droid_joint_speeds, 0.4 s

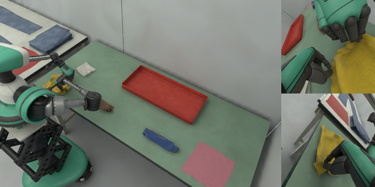R joints 74 32 -94 119 54 -49 7, 346 79 39, 13 0 -99, 11 99 1, 0, tips 14 40 125, 17 53 126, 6 45 63, -10 43 56, -22 42 51. L joints 50 49 -56 101 87 -63 -51, 461 114 25, 5 0 -100, -7 100 -1, 0, tips 16 -41 122, 17 -55 124, 7 -45 63, -10 -43 56, -22 -42 51. Torso joints 253. Base. Camera -218 -1026 1274, 55 36 -76, 58 -82 3

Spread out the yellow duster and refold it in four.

[0.09, -0.20, 0.03, -0.12, 0.22, -0.06, -0.17, 1.00, 0.000, 0.000, 0.000, 0.000, 0.000, 0.000, 0.000, 0.000, 0.000, 0.000, 0.000, 0.000, 0.000, 0.000, 0.000, 0.15, -0.03, -0.02, -0.01, 0.05, -0.06, -0.09, 1.00, 0.000, 0.000, 0.000, 0.000, 0.000, 0.000, 0.000, 0.000, 0.000, 0.000, 0.000, 0.000, 0.000, 0.000, 0.000, 0.000, 0.000, 0.000, 0.000]
